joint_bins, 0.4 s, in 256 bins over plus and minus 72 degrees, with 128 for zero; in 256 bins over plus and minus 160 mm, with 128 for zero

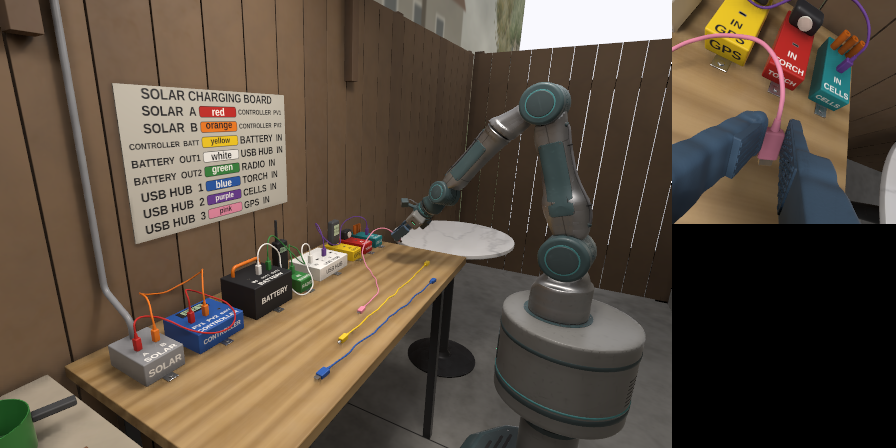R joints -1 10 133 22 -8 141, 576 -1 98, 71 -4 -70, 19 -95 24, 16. Torso joints 26. Base. Camera -163 1153 513, 65 -71 -27, -74 -67 0

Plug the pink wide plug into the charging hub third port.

110 139 125 139 93 139 0 128 128 128 128
